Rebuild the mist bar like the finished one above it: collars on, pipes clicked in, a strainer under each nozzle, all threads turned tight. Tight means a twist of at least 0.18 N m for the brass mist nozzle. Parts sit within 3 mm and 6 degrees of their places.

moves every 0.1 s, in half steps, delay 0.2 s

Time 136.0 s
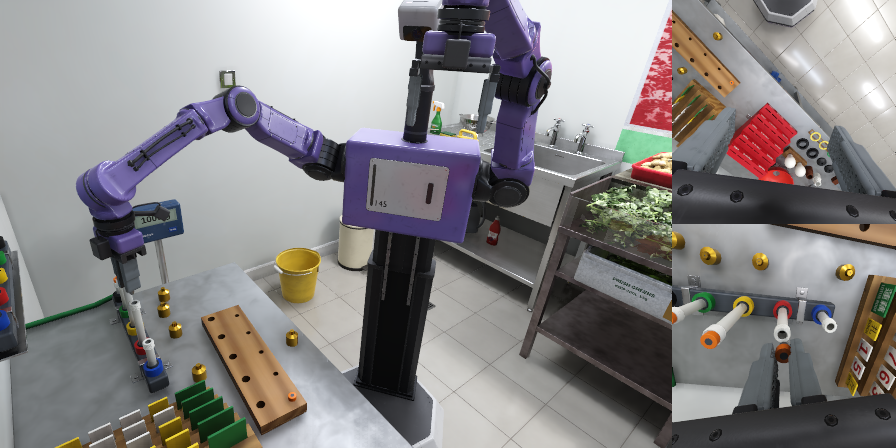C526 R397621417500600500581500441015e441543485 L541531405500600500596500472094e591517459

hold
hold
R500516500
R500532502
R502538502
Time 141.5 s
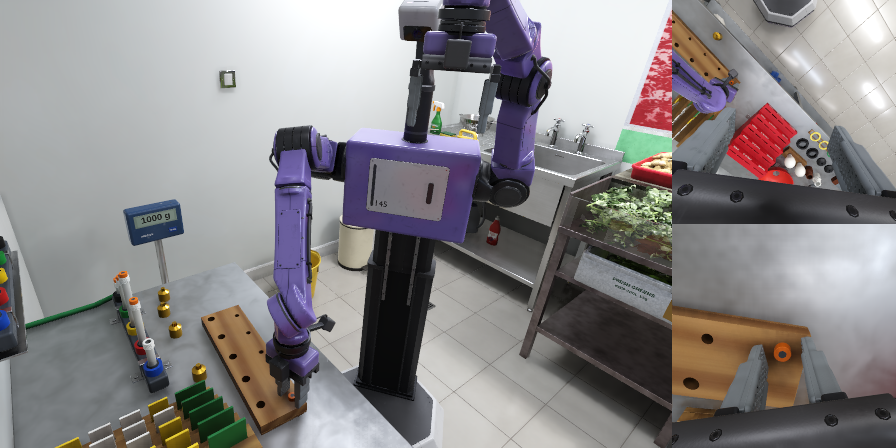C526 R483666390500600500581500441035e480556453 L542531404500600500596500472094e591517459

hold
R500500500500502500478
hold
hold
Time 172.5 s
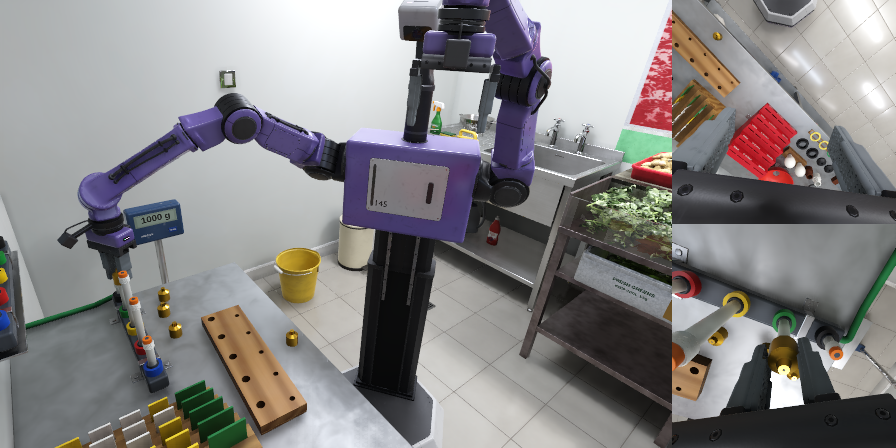C526 R374638448500600500410500544029e444547478 L541531405500600500596500472094e591517459

hold
hold
R500498498500498500510
hold
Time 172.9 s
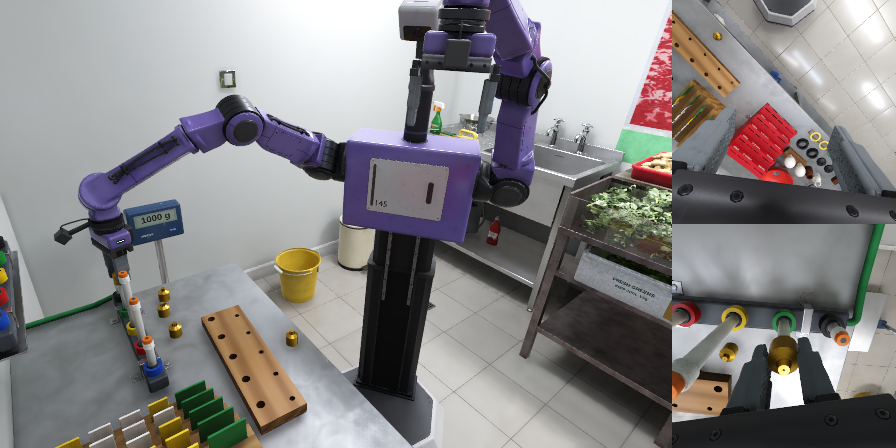C526 R374638448500600500420500561029e445548477 L542531405500600500596500472094e591517459

hold
hold
R500500502500492500500
R500500502500456500500
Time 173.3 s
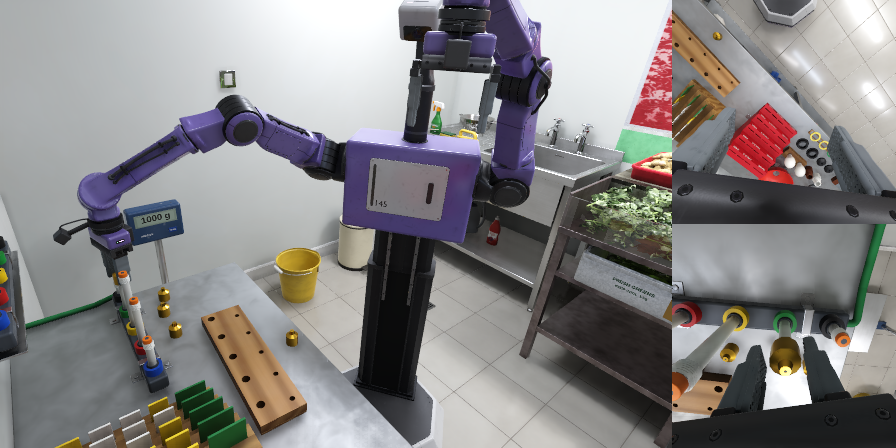C526 R374638447500600500420500560039e445547477 L542531404500600500596500472094e591517459

R500500502500416500500
R500500500500384500500
R500500500500374500500
R500500500500370500500
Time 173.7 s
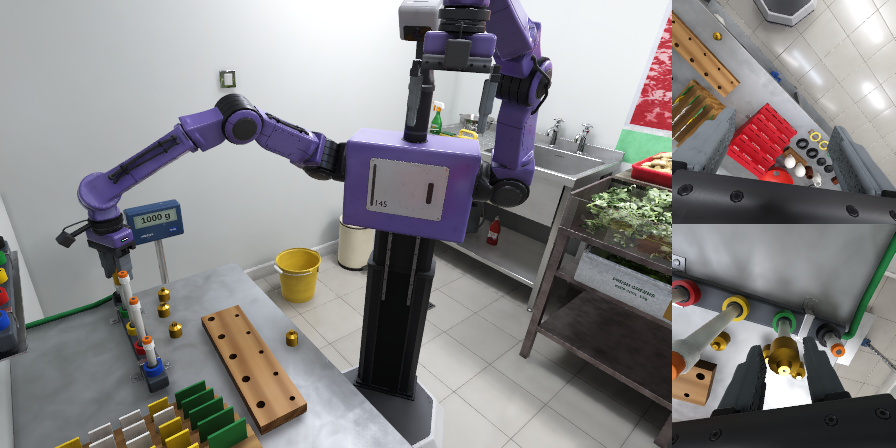C526 R374638448500600500406500534039e444547478 L542531405500600500596500472094e591517459

R500498500500370500500
R502500500500370500500
R500498500500372500500
R500500500500372500500
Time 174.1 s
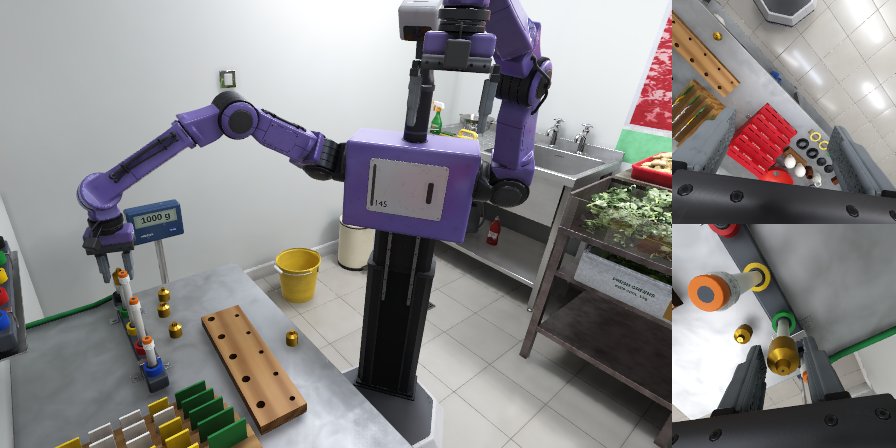C526 R374638448500600500409500458039e441546483 L541531405500600500596500472094e591517459

R500498498500372500500e477502538
R502500500500370500500
R502500500500370500500
R500500500500370500500
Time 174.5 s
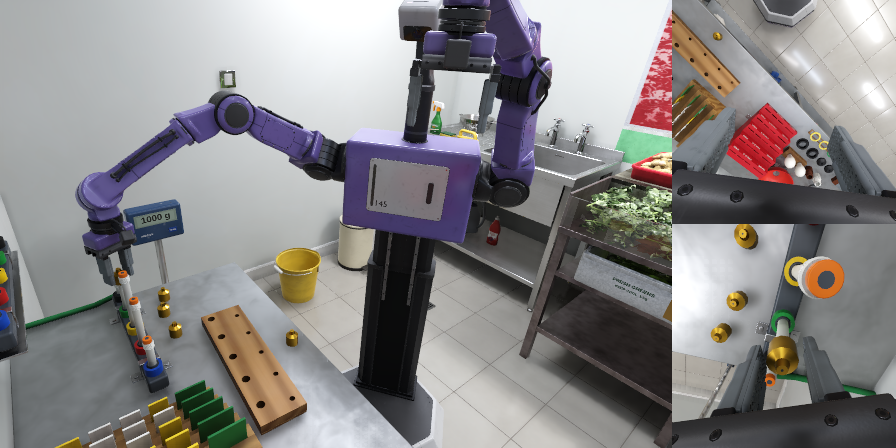C526 R374638447500600500464500407039e438545488 L542531405500600500596500472094e591517459

R500500500500372500500
R500500500500372500500
R502500500500372500500
R502500500500370500500
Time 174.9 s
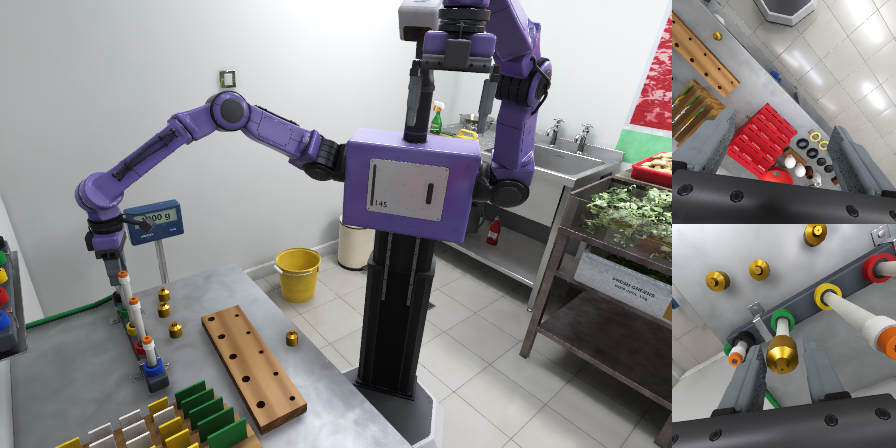C526 R374638447500600500540500408039e434547495 L541531405500600500596500472094e591517459

R502500500500370500500
R500500502500370500500e477522536
R500500500500372500500
R500500500500372500500
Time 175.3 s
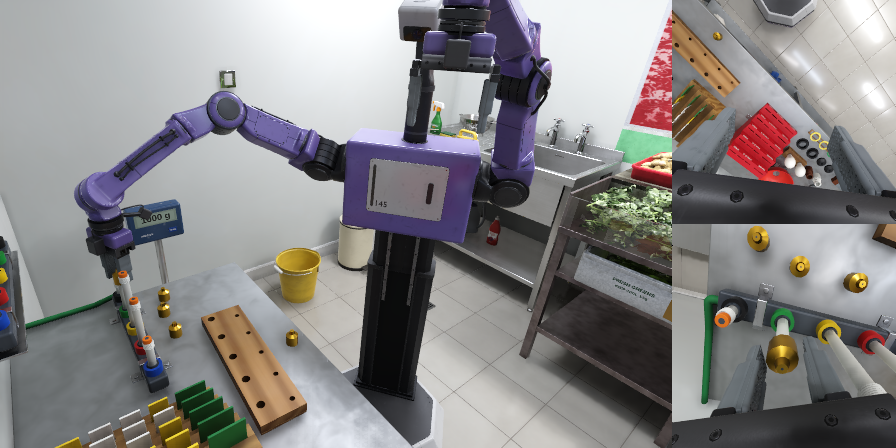C526 R374638447500600500593500462039e430549500 L541531405500600500596500472094e591517459

R500500500500372500500
R502500500500370500500
R502500500500370500500e483530530
R502500500500370500500
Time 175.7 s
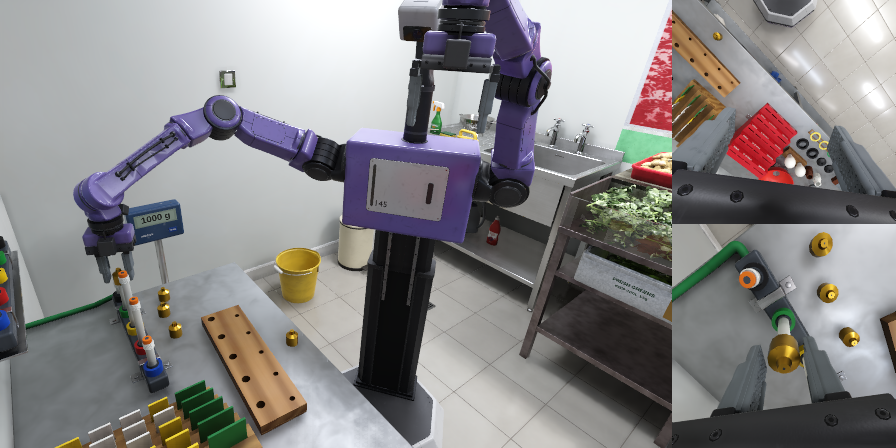C526 R374638448500600500593500537039e427553506 L541531405500600500596500472094e591517459

R500500502500372500500
R500500502500372500500
R500500500500378500500
R500500500500414500500
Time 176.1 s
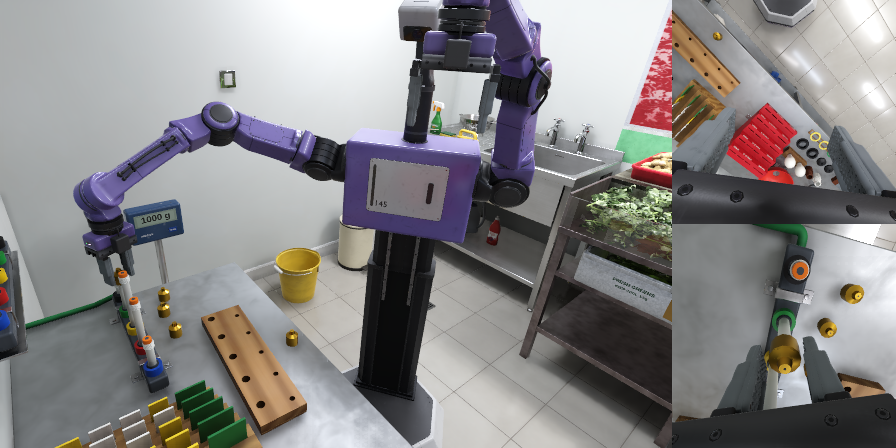C526 R374638448500600500540500592039e424558510 L541531405500600500596500472094e591517459

R500500500500454500500
hold
hold
hold
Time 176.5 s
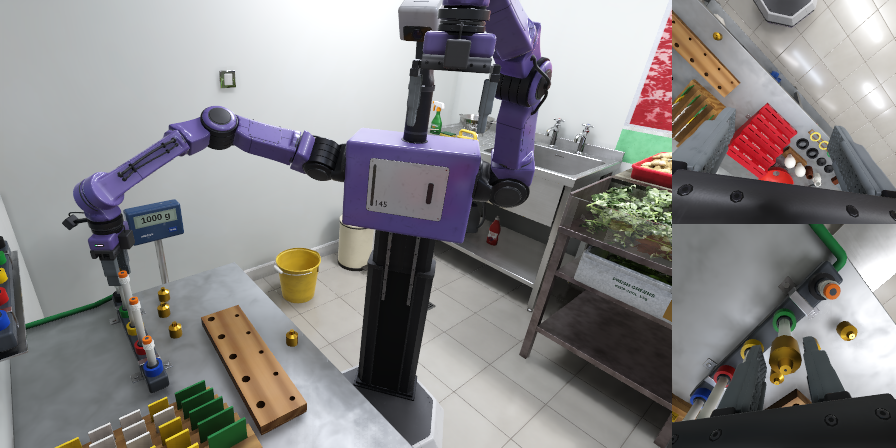C526 R374638448500600500493500600039e423561512 L541531405500600500596500472094e591517459

R500500500498502500483
hold
hold
hold
R502498498502508500500
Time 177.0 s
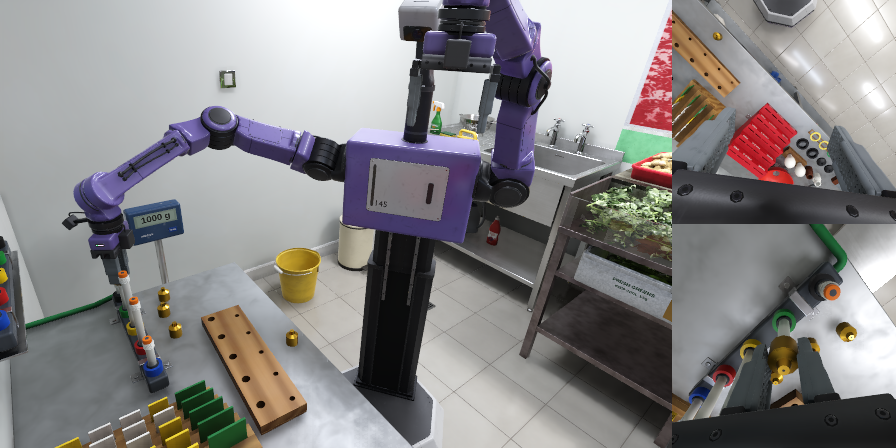C526 R374638448500600500493500600029e423561513 L542531405500600500596500472094e591517459

R502500498500542500500
R502500498500584500490e506486490
R502500498500614500500
R500500498500626500500
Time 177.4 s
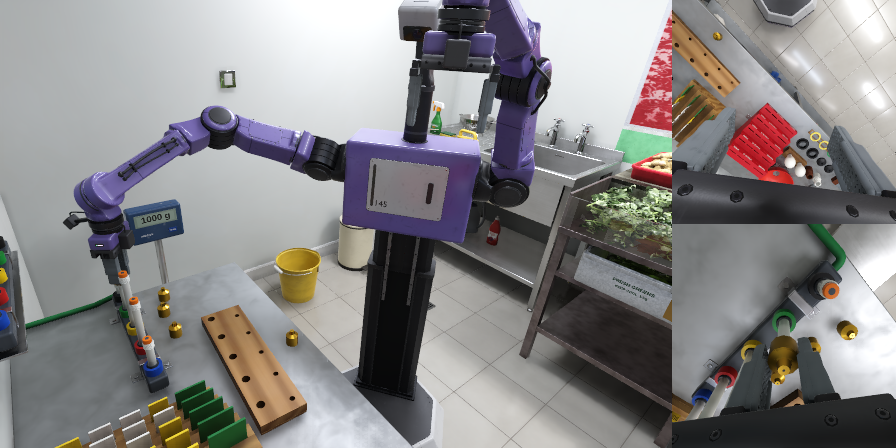C526 R374638448500600500499500600029e423560513 L541531405500600500596500472094e591517459

R500500498500630500500
R502500498500630500500e514474476
R502500498500630500500
R500500498500628500500
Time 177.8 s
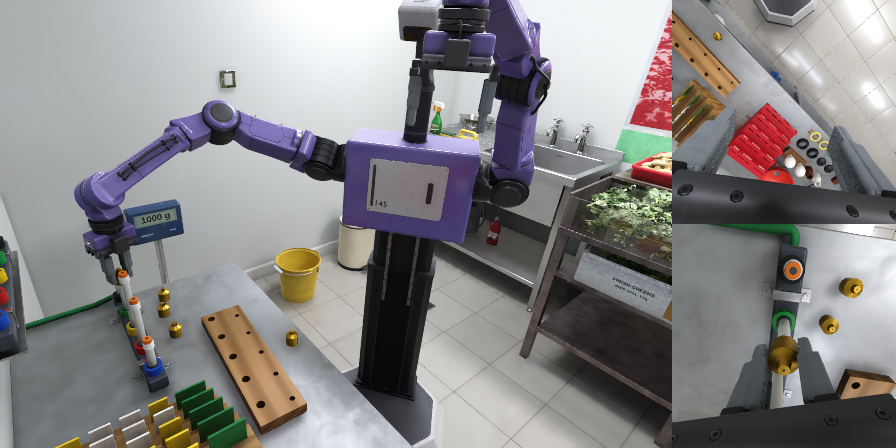C526 R374638448500600500565500576029e425556509 L541531405500600500596500472094e591517459

R500500498500628500500
R500500498500628500500
R500500498500630500500e517480472
R500498498500630500500
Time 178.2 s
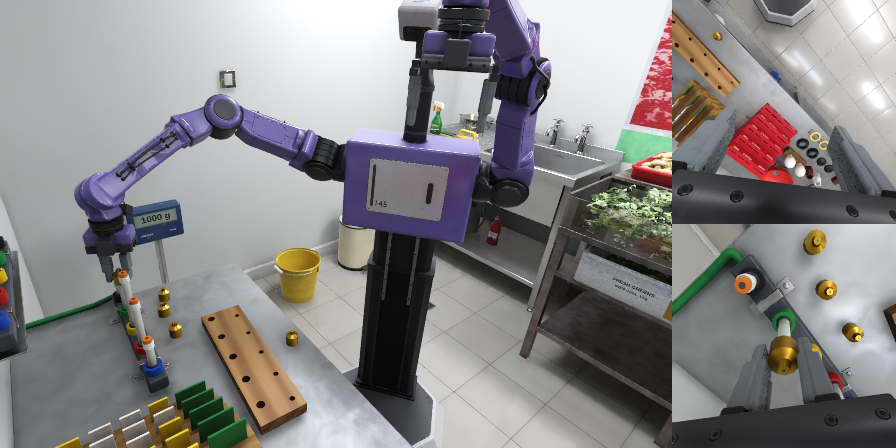C526 R374638448500600500600500510029e427552505 L541531405500600500596500472094e591517459

R500498498500630500500
R500498498500628500500
R500498498500628500500
R500498498500628500500
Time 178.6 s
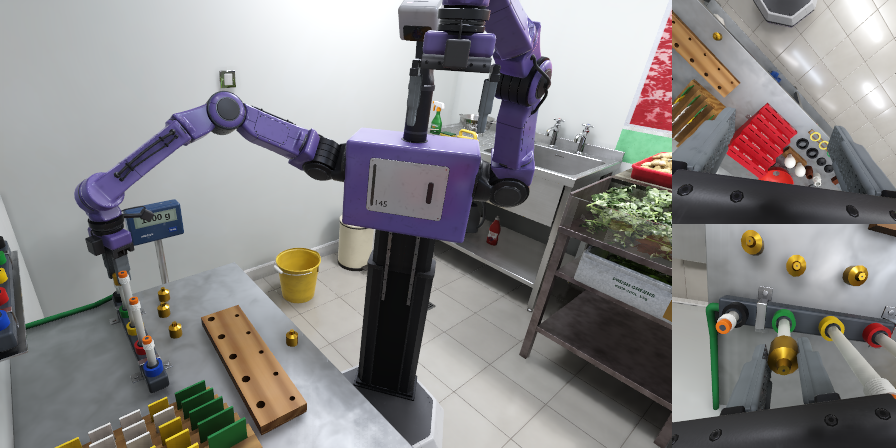C526 R374638448500600500578500437029e431548499 L541531405500600500596500472094e591517459

R500498498500628500500
R500498498500628500500
R500498498500628500500
R500498498500630502500e519496472
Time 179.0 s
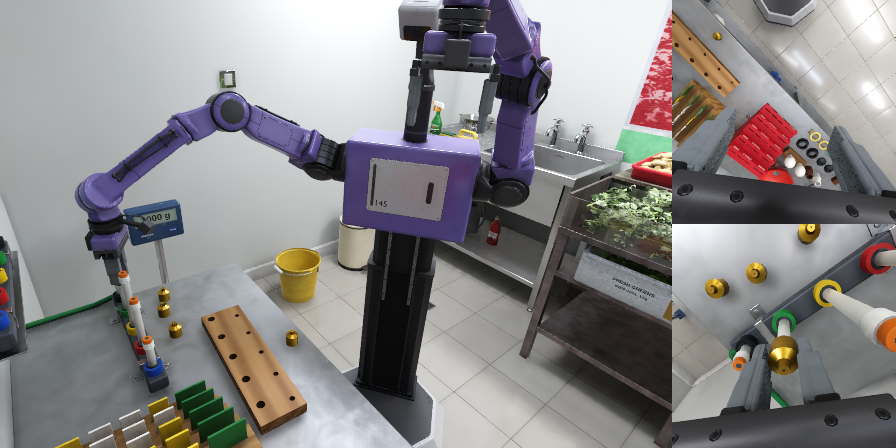C526 R374638448500600500512500401029e435546493 L542531405500600500596500472094e591517459

R500498498500630502500
R500498498500630502500
R500498498500628502500
R500498498500628502500
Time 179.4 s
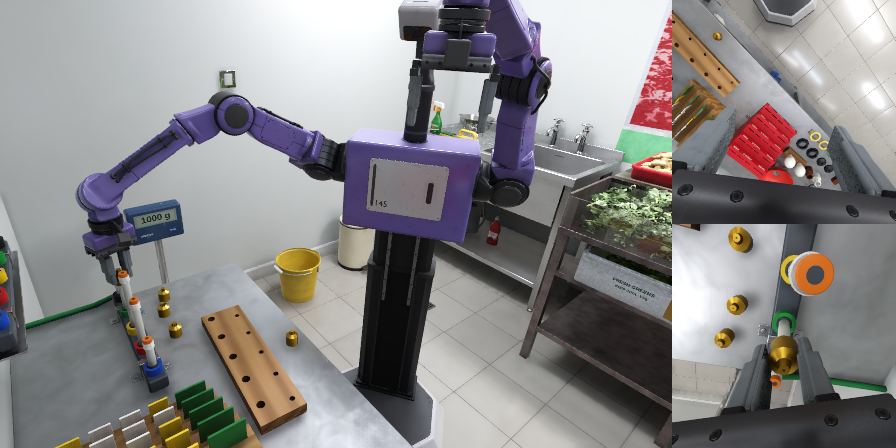C526 R374638448500600500439500420029e438546487 L542531405500600500596500472094e591517459

R500498498500628502500
R500498498500628500500
R500498498500628500500
R500498498500622502500
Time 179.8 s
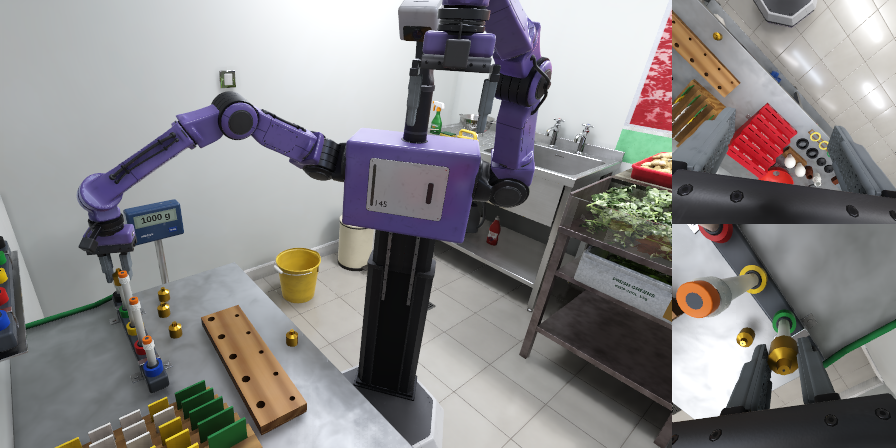C526 R374639448500600500401500485029e441546482 L541531405500600500596500472094e591517459

R500498498500586502500
hold
R500498498500514500500
hold
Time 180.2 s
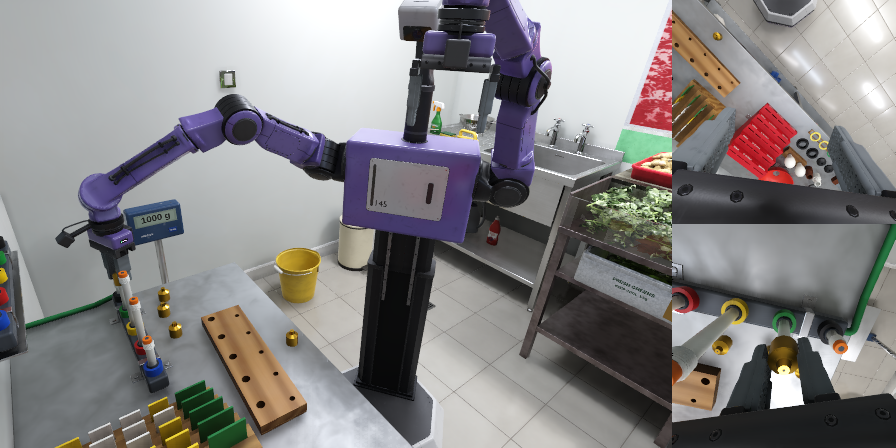C526 R374639448500600500415500553029e444547477 L541531405500600500596500472094e591517459

hold
hold
R500498498500498500510
hold
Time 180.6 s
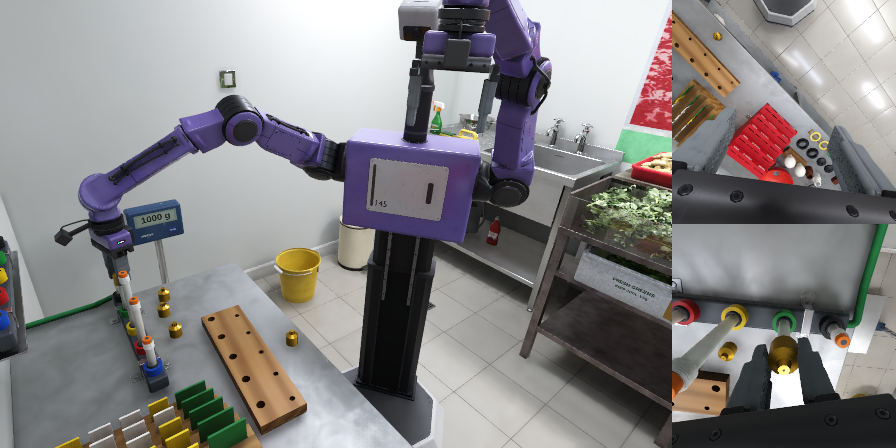C526 R374639448500600500419500559029e445548477 L541531405500600500596500472094e591517459

hold
R500500502
R500500502500492500500
R500500502500456500500
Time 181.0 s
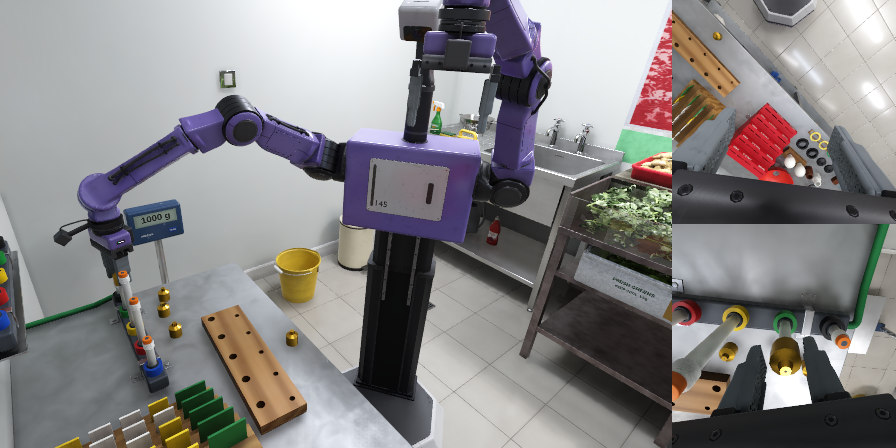C526 R374638447500600500419500558039e445548477 L542531404500600500596500472094e591517459

R500500500500414500500
R500500500500384500500
R500500500500372500500
R500500500500370500500
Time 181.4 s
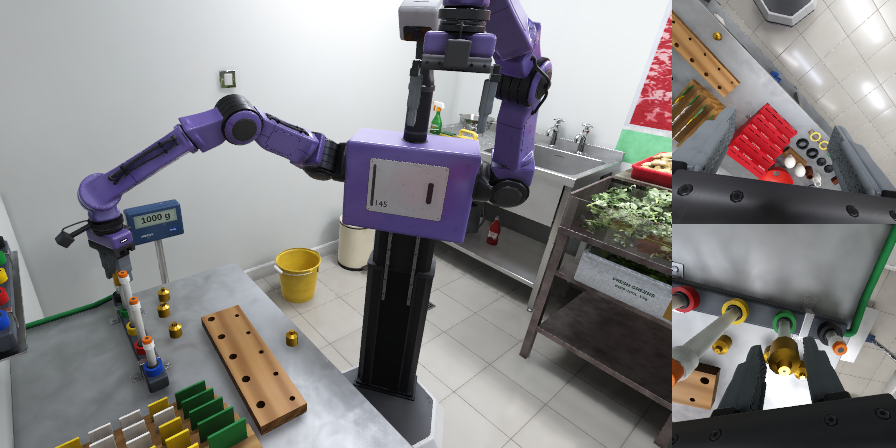C526 R374638447500600500408500540039e444547478 L542531405500600500596500472094e591517459

R500498500500370500500
R500498500500370500500
R502498500500370500500
R502500500500370500500
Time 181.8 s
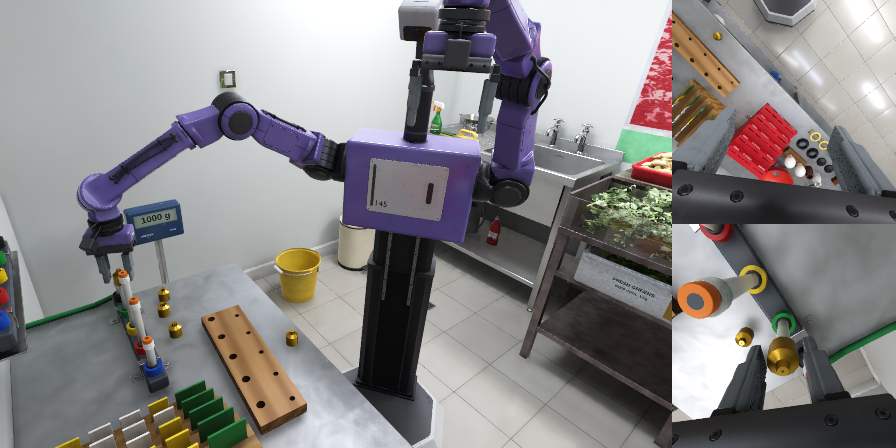C526 R374639448500600500406500465039e441546483 L541531405500600500596500472094e591517459

R502500500500370500500
R500500500500370500500
R500500500500370500500
R500500500500372500500e475510539
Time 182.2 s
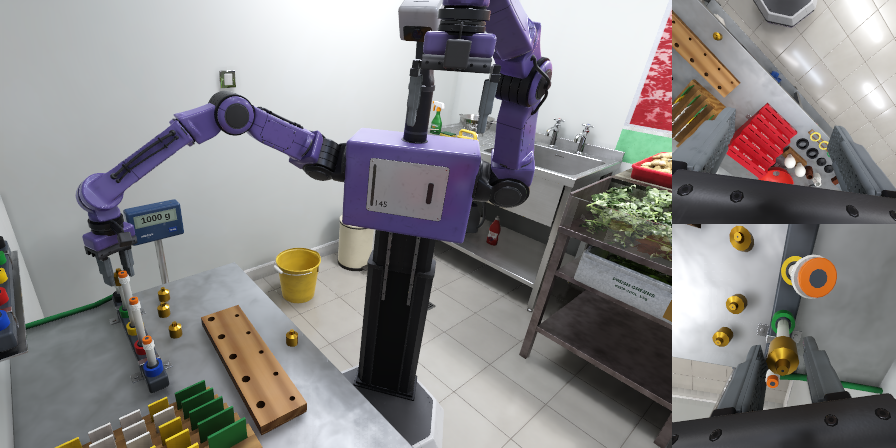C526 R374638447500600500458500409039e437546488 L542531405500600500596500472094e591517459

R500500500500372500500
R502500500500370500500
R502500500500370500500
R502500500500370500500
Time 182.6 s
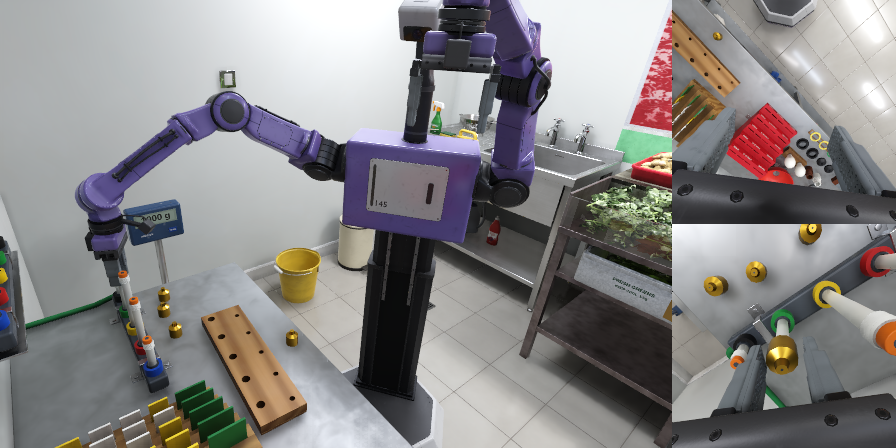C526 R374638447500600500534500406039e433547495 L542531405500600500596500472094e591517459

R500500500500370500500
R500498500500370500500
R500500500500370500500e479524534
R502500500500370500500
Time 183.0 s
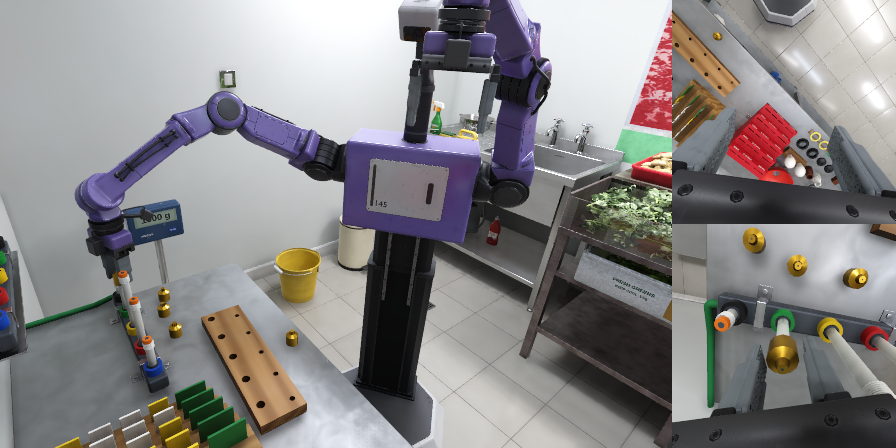C526 R374638447500600500590500457039e430549501 L541531405500600500596500472094e591517459

R502500500500370500500
R502500500500370500500
R500500500500372500500
R500500500500372500500e485530526
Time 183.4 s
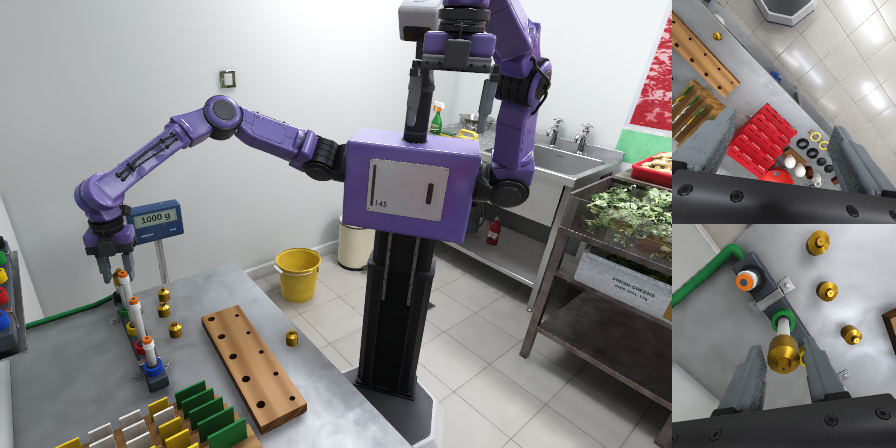C526 R374638447500600500594500533039e426553506 L541531405500600500596500472094e591517459

R500500500500370500500
R500500500500370500500
R500500500500378500500
R500500500500414500500
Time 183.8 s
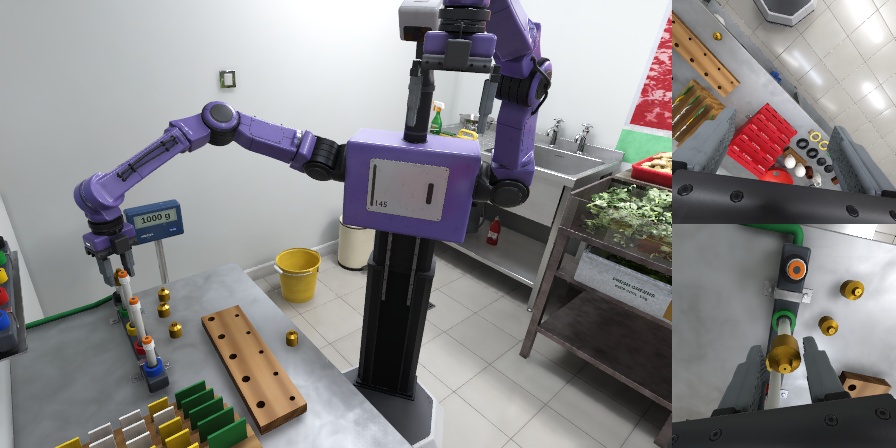C526 R374638447500600500544500590039e424558511 L542531405500600500596500472094e591517459

R502500500500454500500
hold
hold
R500498500
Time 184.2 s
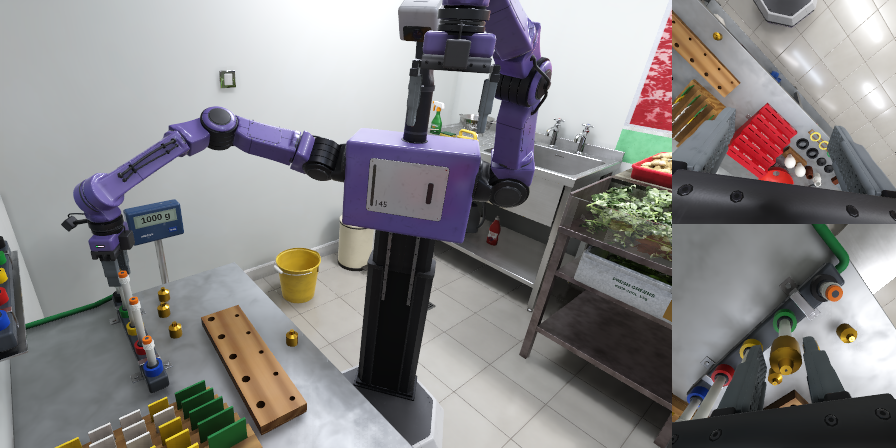C526 R374638448500600500489500599039e423561512 L541531405500600500596500472094e591517459

R500498500500502500483
hold
hold
hold
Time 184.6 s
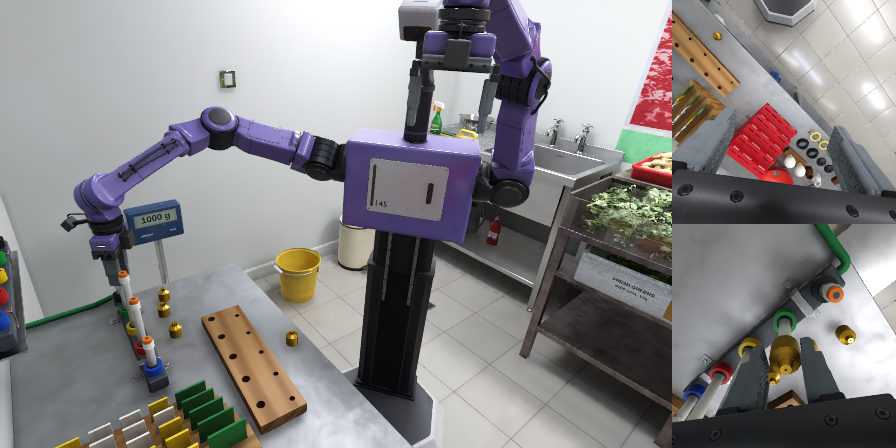C526 R374638448500600501488499599029e423561512 L541531405500600500596500472094e591517459

R500500498500506500500
R502500498500542500500
R502500498500584500490
R502500498500616500500e508480488
R502500498500626500500
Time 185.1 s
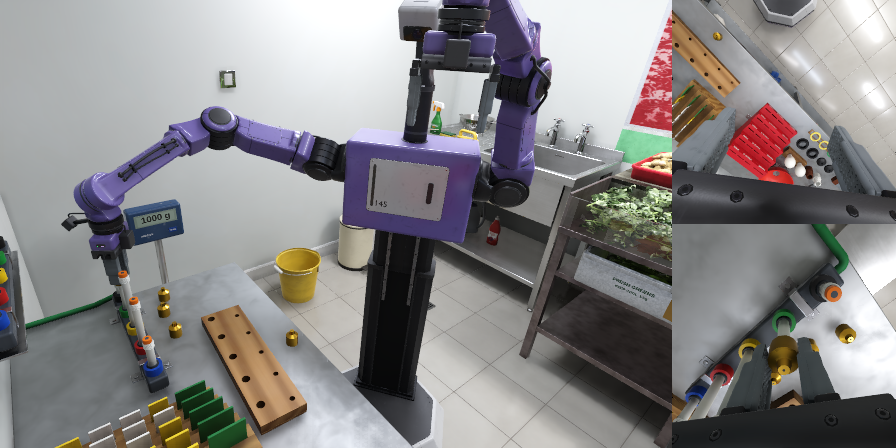C526 R374638448500600500494500600029e423561512 L541531405500600500596500472094e591517459

R502500498500630500500
R500500498500630500500
R500500498500630500500
R500500498500628500500e515476474
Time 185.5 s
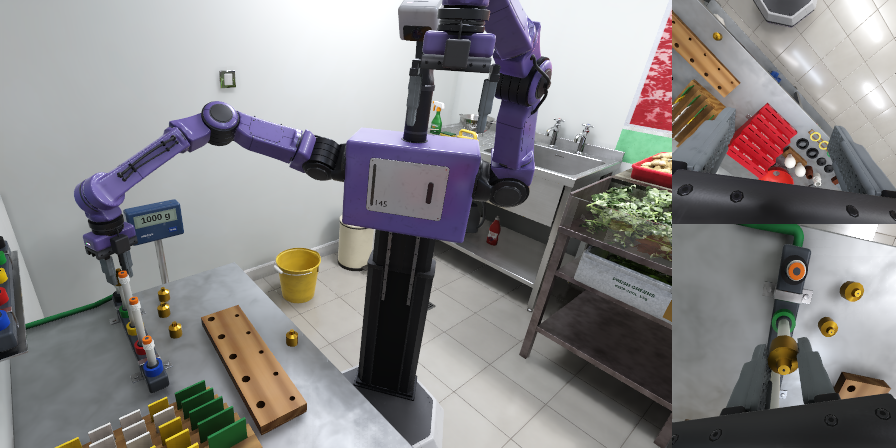C526 R374638448500600500560500580029e424557510 L541531405500600500596500472094e591517459

R500500498500628500500
R500500498502628500500
R500500498502630500500
R500500498502628500500
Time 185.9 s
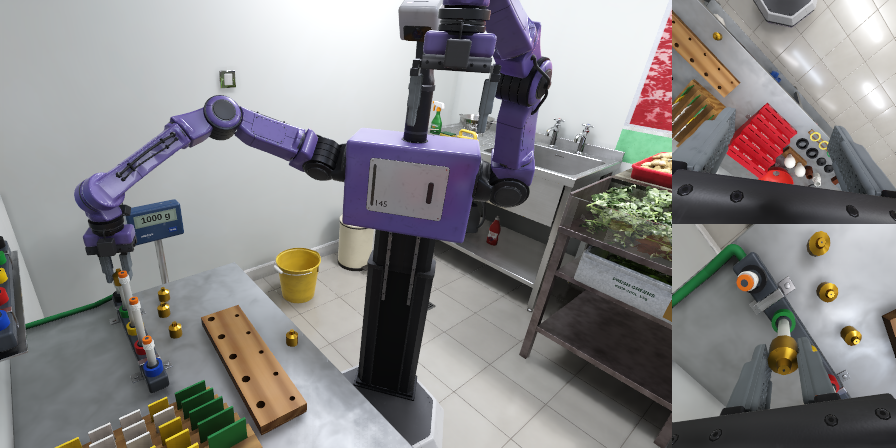C526 R374638448500600500599500515029e427552505 L542531405500600500596500472094e591517459

R500500498500628500500e519482470
R500500498500628500500
R500500498500630500500
R500500498500628500500
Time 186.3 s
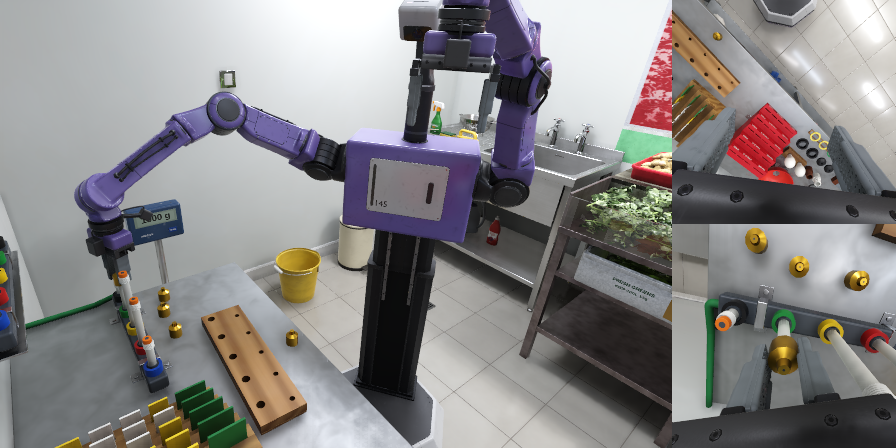C526 R374639448500600500582500442029e431549499 L542531405500600500596500472094e591517459

R500500498500628500500
R500500498500628500500
R500500498500628500500e521494470
R500500498500628500500
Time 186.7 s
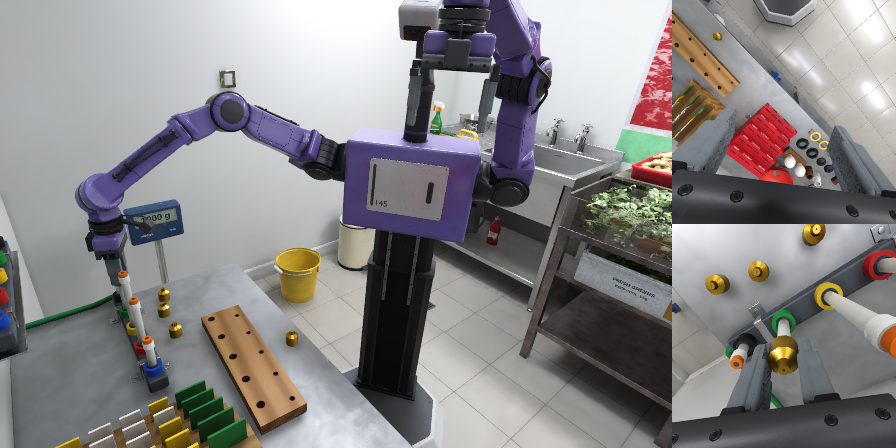C526 R374639448500600500518500402029e434547493 L542531405500600500596500472094e591517459

R500500498500628500500
R500500498500630502500
R500500498500630502500
R500500498500628502500
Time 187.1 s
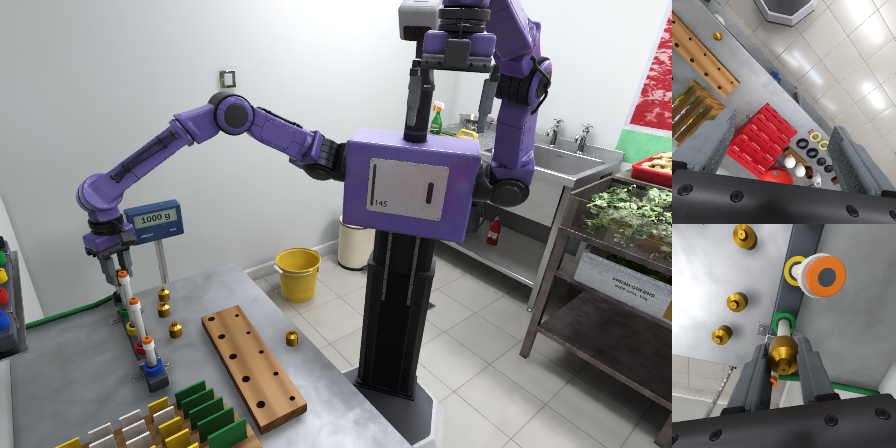C526 R374639448501600500445500417029e438546488 L542531405500600500596500472094e591517459

R500498498500628500500
R500498498500620500500
R500498498500586500500
R500498500500548500500
